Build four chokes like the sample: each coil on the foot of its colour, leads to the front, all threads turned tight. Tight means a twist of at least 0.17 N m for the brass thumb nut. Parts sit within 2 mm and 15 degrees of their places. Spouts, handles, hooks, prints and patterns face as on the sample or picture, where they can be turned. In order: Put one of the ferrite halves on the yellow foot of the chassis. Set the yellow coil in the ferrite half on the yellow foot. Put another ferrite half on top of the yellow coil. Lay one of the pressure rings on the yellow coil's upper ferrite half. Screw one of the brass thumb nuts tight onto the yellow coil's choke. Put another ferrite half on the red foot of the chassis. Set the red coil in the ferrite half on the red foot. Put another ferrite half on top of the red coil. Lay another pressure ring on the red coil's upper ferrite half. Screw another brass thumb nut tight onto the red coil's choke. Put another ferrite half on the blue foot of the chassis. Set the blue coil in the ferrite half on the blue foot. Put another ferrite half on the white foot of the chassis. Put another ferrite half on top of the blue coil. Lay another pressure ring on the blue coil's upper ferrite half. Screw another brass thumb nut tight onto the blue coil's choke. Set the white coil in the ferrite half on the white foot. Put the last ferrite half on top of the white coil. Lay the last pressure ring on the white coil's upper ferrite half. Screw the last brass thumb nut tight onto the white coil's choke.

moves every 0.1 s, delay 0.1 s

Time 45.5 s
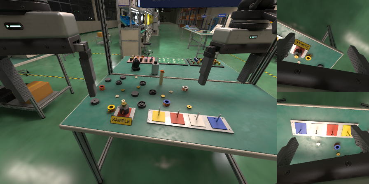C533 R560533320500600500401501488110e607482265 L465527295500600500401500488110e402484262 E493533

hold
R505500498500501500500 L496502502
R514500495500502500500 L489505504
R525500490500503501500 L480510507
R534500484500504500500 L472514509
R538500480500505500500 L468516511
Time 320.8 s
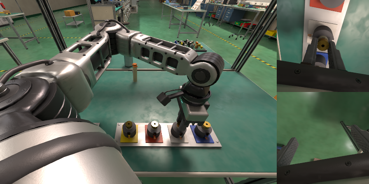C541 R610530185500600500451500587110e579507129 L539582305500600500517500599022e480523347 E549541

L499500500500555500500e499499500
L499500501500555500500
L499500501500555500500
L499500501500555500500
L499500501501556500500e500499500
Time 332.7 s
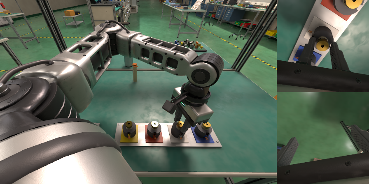C541 R611529185500600500451500587110e579507129 L539582306500600500462500592032e480524347 E549541

L500500500500445500500
L500500500500445500500e501497499
L500500500500445500500
L500500500500445500500
L500500500500444500500
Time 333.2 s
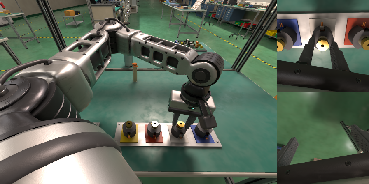C541 R611529186500600500451500587110e579507130 L539582306500600500401500515032e480522347 E549541

L500500500500444500500
L500500500500453500500e501497499
L500500500500475500500
L500500500501492500500
hold
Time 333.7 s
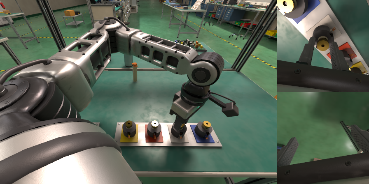C541 R611529185500600500451500587110e579507130 L539582306500600500422500438032e480521347 E549541

L500500500500500500481
hold
hold
hold
L500500500500509500500
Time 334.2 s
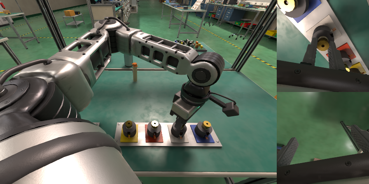C541 R611529185500600500451500587110e579507130 L539582306500600500423500436023e480521347 E549541

L500500500500530500500
L500500500500548500500
L500500500500555500500e500499500
L500500500500556500500
L500500500500556500500
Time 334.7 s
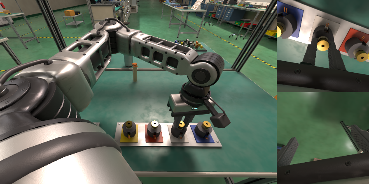C541 R611529185500600500451500587110e579507129 L539582306500600500400500501023e480522347 E549541

L500500500500556500500
L500500500500556500500
L499500500500556500500e499499500
L499500500500556500500
L499500500500556501500
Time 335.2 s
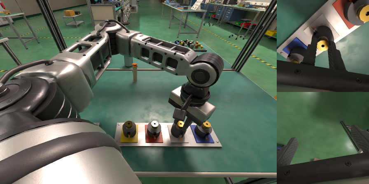C541 R610529185500600500451500587110e579507129 L539582306500600500450500587023e480523347 E549541

L499500500500556501500
L499500500500556500500e501499499
L499500500500556501500
L499500500500556501500
L499500501500556500500
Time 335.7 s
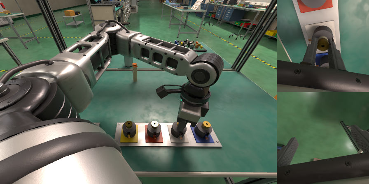C541 R611529185500600500451500587110e579507129 L539582305500600500549500587023e480523347 E549541

L499500501500556500500e499499500
L499500501501556500500
L499500501501556500500
L500500501501556500500
L500500501501552500500e500497500
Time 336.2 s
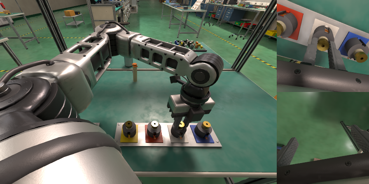C541 R611529185500600500451500587110e579507129 L539582305500600500600500502023e480524347 E549541

L500500501501540500500
L500500501500531500500
L500500501500528500500
L500500501500527500500
L500500501500527500500
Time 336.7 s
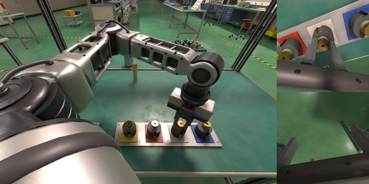C541 R611529185500600500451500587110e579507130 L539582305500600500580500439023e480524347 E549541

L500500501500525500500
L500500501500518500500
L500500501500513500500
L500500500501511500500
L499500500501510500500
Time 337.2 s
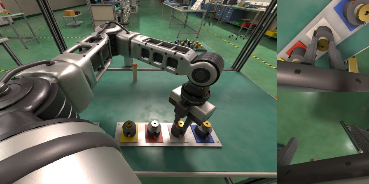C541 R611529185500600500451500587110e579507130 L539582306500600500555500416023e480524347 E549541

L499500500500510500500
L499500500500512500500
L500500500500518500500e500496500
L500500500500524500500
L500500500500527500500
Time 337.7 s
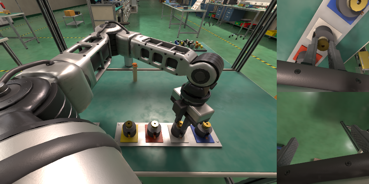C541 R611529185500600500451500587110e579507130 L539582305500600500532500405022e480524347 E549541

L500500500500526500500
L500500500500519500500
L500500500500491500500
hold
L500500500500493500500
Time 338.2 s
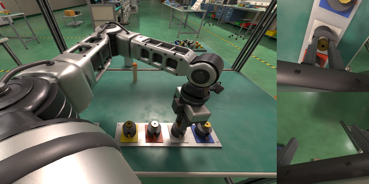C541 R611529185500600500451500587110e579507129 L539582305500600500515500401022e480524347 E549541

hold
hold
L500500500500508500500
L500500500500518500500
L500500500500522500500
L500500500500519500500
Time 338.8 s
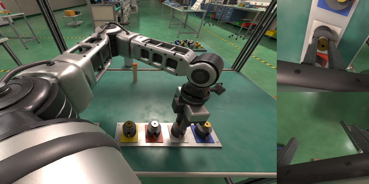C541 R611529185500600500451500587110e579507129 L539582305500600500502500400022e480525347 E549541

L500500500500512500500
hold
hold
L500500500500503500500
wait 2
L500500500500503500510
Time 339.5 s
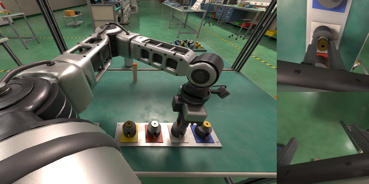C541 R611529185500600500451500587110e579507129 L539582305500600500490500401022e480525347 E549541

hold
hold
hold
L500495500
L500487500
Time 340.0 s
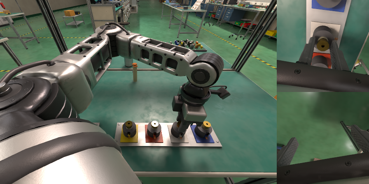C541 R611529185500600500451500587110e579507129 L539582305500600500487500401032e480525347 E549541

L500477500500500500540e500486499
L500468500500500501540e500482499
L500462500500500501540e500479498
L500460500500500500538
L500464500
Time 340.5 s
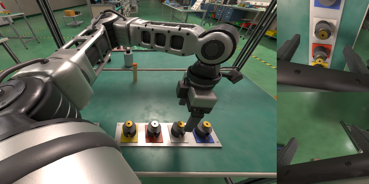C541 R611529186500600500451500587110e579507129 L539567305500600500487500401105e480518347 E549541

L500473500
L500483500
hold
L500499500
hold
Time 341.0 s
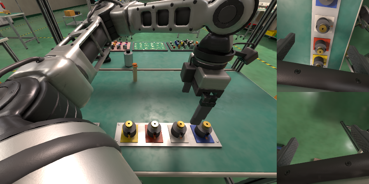C541 R611529185500600500451500587110e579507129 L539556305500600500487500401110e480512346 E549541

hold
hold
hold
hold
hold
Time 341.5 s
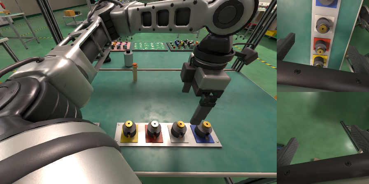C541 R611529185500600500451500587110e579507129 L539556305500600500487500401110e480512346 E549541

hold
hold
hold
hold
hold
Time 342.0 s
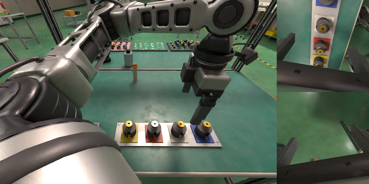C541 R611529185500600500451500587110e579507129 L539556305500600500487500401110e480512346 E549541

done
